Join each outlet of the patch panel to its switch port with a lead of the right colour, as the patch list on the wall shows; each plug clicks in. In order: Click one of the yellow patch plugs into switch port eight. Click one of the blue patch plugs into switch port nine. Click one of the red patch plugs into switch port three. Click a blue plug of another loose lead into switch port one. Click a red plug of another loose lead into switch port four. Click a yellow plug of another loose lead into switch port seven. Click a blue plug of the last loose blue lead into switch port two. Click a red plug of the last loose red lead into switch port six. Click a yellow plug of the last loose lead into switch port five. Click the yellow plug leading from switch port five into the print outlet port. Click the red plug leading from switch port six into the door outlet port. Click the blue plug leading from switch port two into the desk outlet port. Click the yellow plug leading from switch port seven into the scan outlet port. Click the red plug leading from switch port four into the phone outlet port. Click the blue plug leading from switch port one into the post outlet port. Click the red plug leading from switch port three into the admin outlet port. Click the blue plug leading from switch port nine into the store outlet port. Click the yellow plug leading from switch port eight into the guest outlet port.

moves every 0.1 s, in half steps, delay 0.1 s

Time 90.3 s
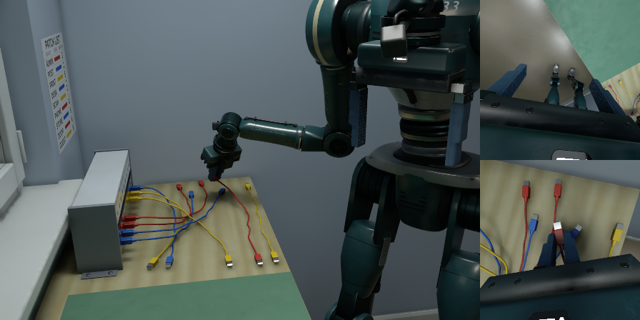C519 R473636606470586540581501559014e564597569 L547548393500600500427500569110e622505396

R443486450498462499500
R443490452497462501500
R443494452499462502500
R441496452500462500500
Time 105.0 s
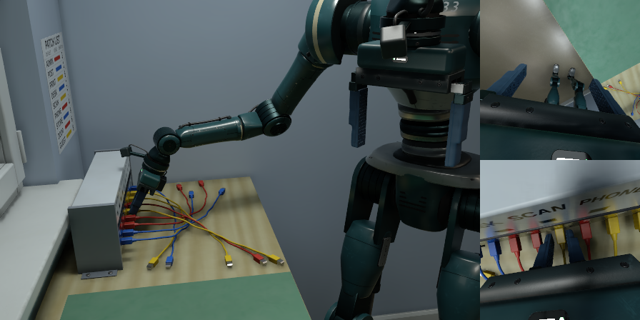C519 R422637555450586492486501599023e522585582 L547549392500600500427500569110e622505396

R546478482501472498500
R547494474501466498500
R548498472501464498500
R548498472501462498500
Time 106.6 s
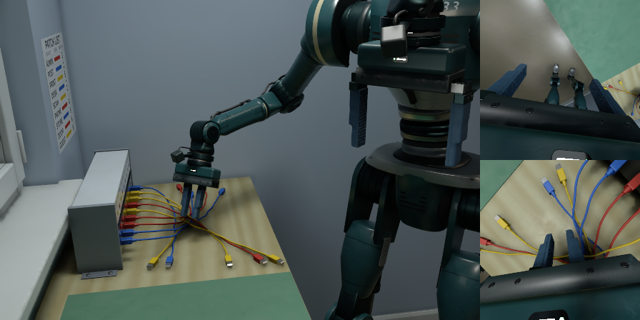C519 R464634532479590461408496539023e532574603 L547548393500600500427500569110e622505396

R550504473503464499500
R548504472503462499500
R549504470503462499500
R550502473504464501500
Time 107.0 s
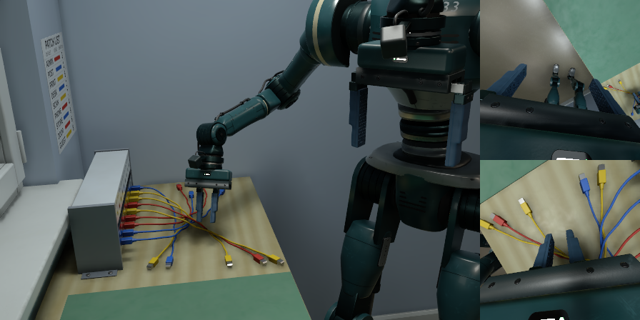C519 R475635526491591459401496512023e529571604 L547548393500600500427500569110e622505396

R550502473504464501500
R550502473503462499500
R548504472503462499500
R550504473503464499500
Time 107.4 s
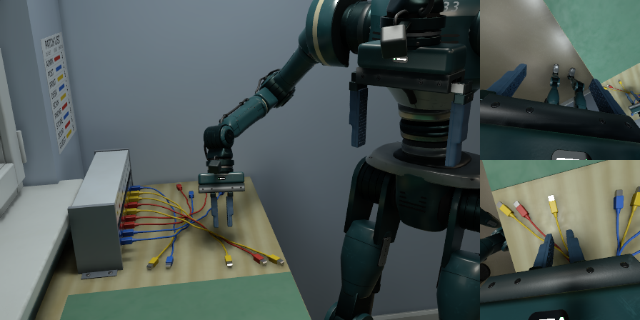C519 R485636520502592461401495484023e525570603 L547548392500600500427500569110e622505396

R550502473503464499500
R549502475504462499500
R549504475504462501500e486512478
R549504475502462501500e489516477
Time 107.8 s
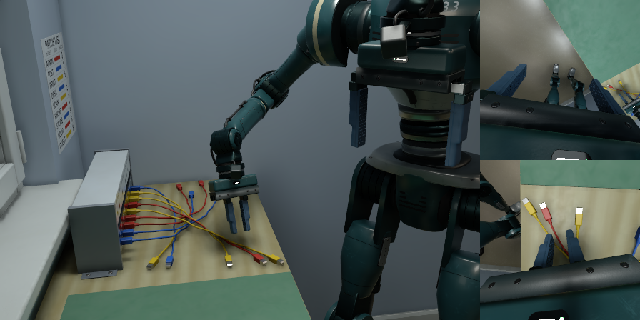C519 R496637515513593465410497457023e521570600 L547548393500600500427500569110e622505396

R549504475503464499500e488516474
R547502474503464499500e487516472
R547502474503464499500
R541502479503468499500
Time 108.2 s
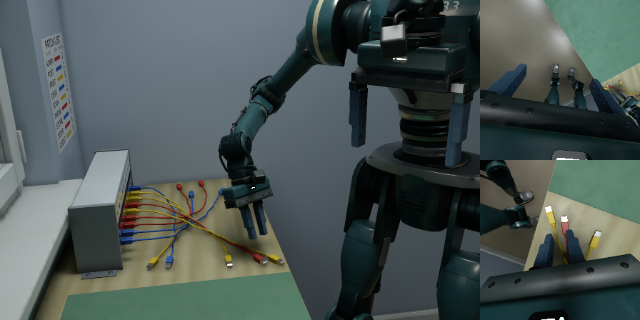C519 R505638510520594471423497437023e518574595 L547548393500600500427500569110e622505396

R531502483502476501500
R519502490502486501500
R508500496
hold
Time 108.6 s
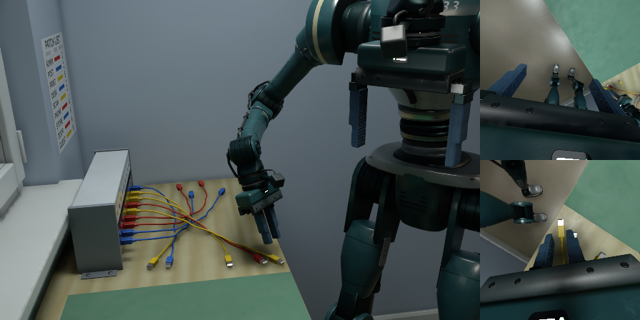C519 R514638506526594479438499421023e517577590 L547549392500600500427500569110e622505396

hold
R491518520500510500500
R481534536500520500500
R478540539500522500500
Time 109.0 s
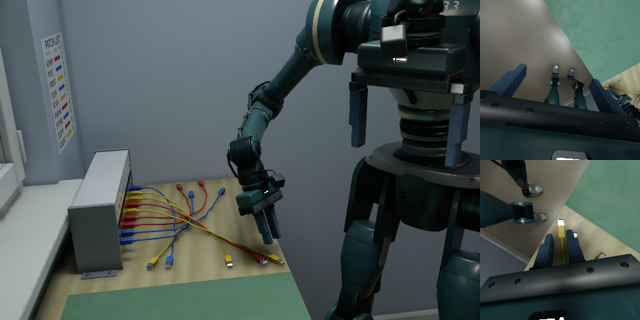C519 R513640507525594478436499423023e517576591 L547549392500600500427500569110e622505396

R481540529500518500500
R490538518500510500500
R498534506
R506522506
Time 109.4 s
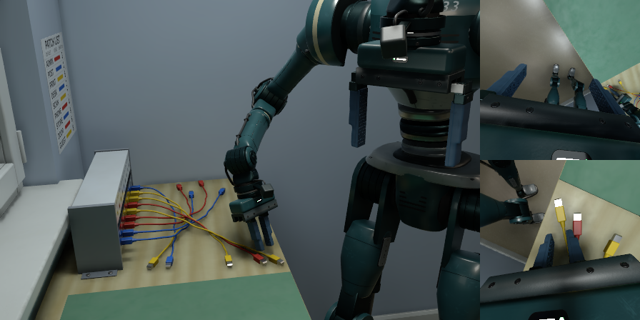C519 R509648513523594475427499432023e520575595 L547548392500600500427500569110e622505396

R511504510
R507480505
R501460492e496494505
R509452474
